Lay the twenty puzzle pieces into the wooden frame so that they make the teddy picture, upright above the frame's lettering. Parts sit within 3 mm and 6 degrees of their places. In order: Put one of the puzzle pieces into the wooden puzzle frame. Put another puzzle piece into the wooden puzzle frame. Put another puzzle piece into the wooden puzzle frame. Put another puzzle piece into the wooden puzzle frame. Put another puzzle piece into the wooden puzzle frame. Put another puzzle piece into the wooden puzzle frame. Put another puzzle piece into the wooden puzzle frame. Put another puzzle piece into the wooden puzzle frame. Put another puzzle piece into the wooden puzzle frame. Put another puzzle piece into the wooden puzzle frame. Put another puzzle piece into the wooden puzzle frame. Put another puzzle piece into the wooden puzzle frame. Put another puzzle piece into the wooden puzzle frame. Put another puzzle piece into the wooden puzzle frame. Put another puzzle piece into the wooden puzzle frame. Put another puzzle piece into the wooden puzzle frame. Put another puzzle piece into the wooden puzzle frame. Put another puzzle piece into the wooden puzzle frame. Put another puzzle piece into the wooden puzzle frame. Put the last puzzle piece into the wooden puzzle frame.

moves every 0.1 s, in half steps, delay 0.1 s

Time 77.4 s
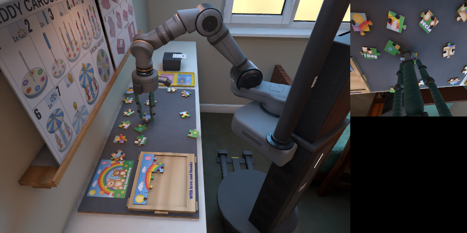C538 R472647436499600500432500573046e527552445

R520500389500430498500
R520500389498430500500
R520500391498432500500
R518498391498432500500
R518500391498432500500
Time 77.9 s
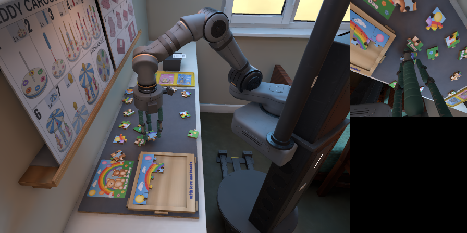C538 R478647406500600500401500516046e528552429

R520500391498432500500
R520500393500432500500
R517500398500434500500
R515500406498440500500
R514504427498454500500
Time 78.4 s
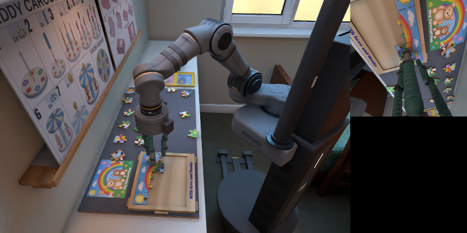C538 R483646376500600500412500453046e528556411

R509506446498466502500
R505508467498478500500
R503510483498490500500
R501510496
R500506500
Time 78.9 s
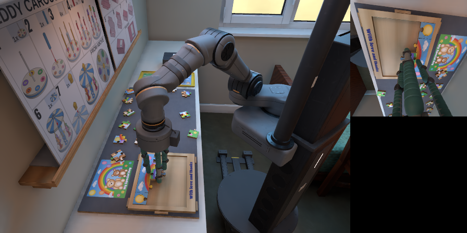C538 R486648363500600499429499430046e528559402

R500502500500500500500
hold
hold
R500500502502498500500
R500502500
